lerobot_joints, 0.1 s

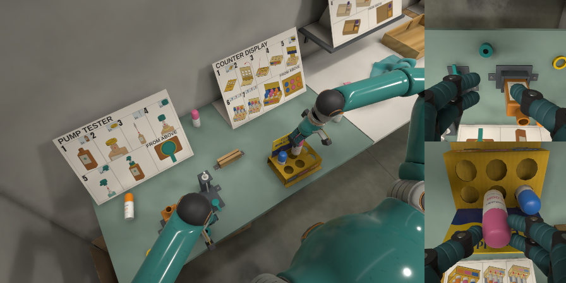R joints 144 78 -91 125 107 -84 -14, 435 -164 165, 22 0 -98, 1 100 0, 24, tips 0 -21 145, 12 20 146, -12 21 146. L joints 149 109 -87 137 115 -95 -32, 350 293 188, 20 0 -98, 4 100 1, 32, tips 0 25 146, 12 -24 146, -12 -25 147. Torso joints 378. Base. Camera 99 324 945, 52 -23 -82, -50 -86 -7
{"right_j1.pos": 144.2, "right_j2.pos": 78.3, "right_j3.pos": -90.6, "right_j4.pos": 125.3, "right_j5.pos": 107.3, "right_j6.pos": -83.5, "right_j7.pos": -13.8, "right_grip.pos": 19, "right_thumb_x.pos": 0.0, "right_thumb_y.pos": -20.8, "right_thumb_z.pos": 144.8, "right_index_x.pos": 11.5, "right_index_y.pos": 20.2, "right_index_z.pos": 146.4, "right_middle_x.pos": -11.5, "right_middle_y.pos": 20.8, "right_middle_z.pos": 146.2, "left_j1.pos": 148.6, "left_j2.pos": 109.2, "left_j3.pos": -87.1, "left_j4.pos": 137.2, "left_j5.pos": 115.2, "left_j6.pos": -95.1, "left_j7.pos": -32.4, "left_grip.pos": 26, "left_thumb_x.pos": 0.0, "left_thumb_y.pos": 25.0, "left_thumb_z.pos": 145.7, "left_index_x.pos": 11.5, "left_index_y.pos": -24.1, "left_index_z.pos": 146.4, "left_middle_x.pos": -11.5, "left_middle_y.pos": -24.8, "left_middle_z.pos": 147.1, "t1.pos": 377.7, "forward.pos": 0.0, "left.pos": 0.0, "turn_left.pos": 0.0}

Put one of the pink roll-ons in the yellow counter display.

{"right_j1.pos": 143.2, "right_j2.pos": 78.8, "right_j3.pos": -90.5, "right_j4.pos": 125.5, "right_j5.pos": 106.8, "right_j6.pos": -82.2, "right_j7.pos": -13.9, "right_grip.pos": 8, "right_thumb_x.pos": 0.0, "right_thumb_y.pos": -5.9, "right_thumb_z.pos": 139.6, "right_index_x.pos": 11.5, "right_index_y.pos": 8.9, "right_index_z.pos": 142.6, "right_middle_x.pos": -11.5, "right_middle_y.pos": 9.4, "right_middle_z.pos": 142.4, "left_j1.pos": 148.6, "left_j2.pos": 109.1, "left_j3.pos": -87.1, "left_j4.pos": 137.2, "left_j5.pos": 115.2, "left_j6.pos": -95.1, "left_j7.pos": -32.3, "left_grip.pos": 26, "left_thumb_x.pos": 0.0, "left_thumb_y.pos": 24.3, "left_thumb_z.pos": 145.6, "left_index_x.pos": 11.5, "left_index_y.pos": -24.1, "left_index_z.pos": 146.5, "left_middle_x.pos": -11.5, "left_middle_y.pos": -24.5, "left_middle_z.pos": 147.1, "t1.pos": 377.7, "forward.pos": 0.0, "left.pos": 0.2, "turn_left.pos": 0.0}
